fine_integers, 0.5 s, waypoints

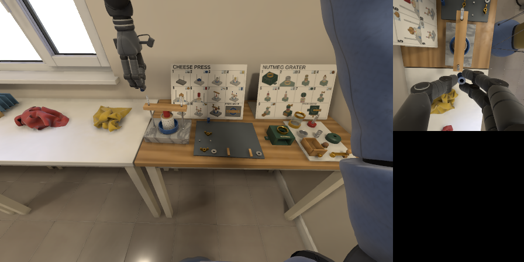R 721 156 1099, 1 -1 -100, -99 16 -1, 4, tips 0 -12 176, 15 17 178, -15 12 178. Base. Head -6 42. Camera 139 -10 1349, 73 -8 -68, -11 -99 0
72137,15620,109944,20301,-23956,169,396,0,-1194,17635,1517,1667,17819,-1517,1237,17771,0,0,0,-1055,7380

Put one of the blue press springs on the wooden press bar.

72118,15590,109437,20331,-23971,-44,0,0,-891,17504,1517,1384,17721,-1517,1273,17701,-8,69,1,-1051,7373
